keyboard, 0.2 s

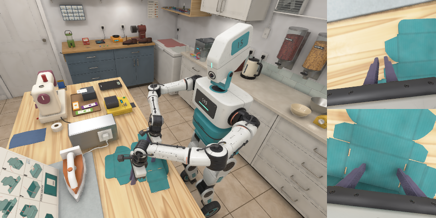R -51 858 688, -15 99 -6, -39 0 92, 100. L -129 821 483, -23 97 1, -35 -9 93, 17. Base. Camera 874, 2 59 80, 100 -4 0

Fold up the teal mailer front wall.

R> r1 L> d25 f4 s5 k3 e1 j7 x17
